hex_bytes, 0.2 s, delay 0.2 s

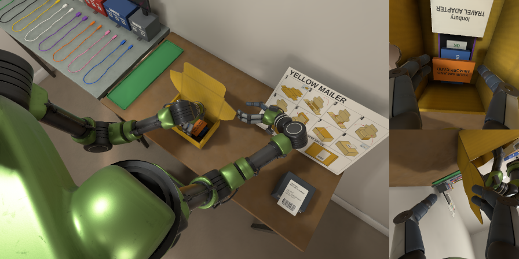R 198 815 422, -82 35 46, -57 -34 -75, 65, tips 0 -42 145, 12 41 147, -12 41 146. L -12 912 397, 0 100 -1, 61 1 79, 90, tips 0 55 145, 12 -53 147, -12 -53 147. Base. Camera 1757, -1 93 38, 100 2 0

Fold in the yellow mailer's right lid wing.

7F87F881F7FE80B80A7A78008008008008008008008008008817FB80E8287F77FF46D800800800800800800800800800800800800
